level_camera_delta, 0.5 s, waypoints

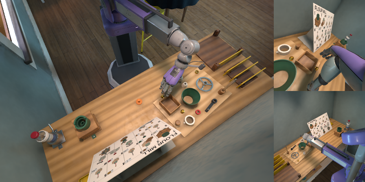R 149 698 333, 9 99 -8, -73 0 -69, 93, tips 15 -10 122, 21 103 119, 4 105 123, -13 105 119, -28 101 98. Base. Camera 843, -7 91 42, 100 8 0

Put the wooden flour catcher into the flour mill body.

R478539457499510500500t500500500 B500500500
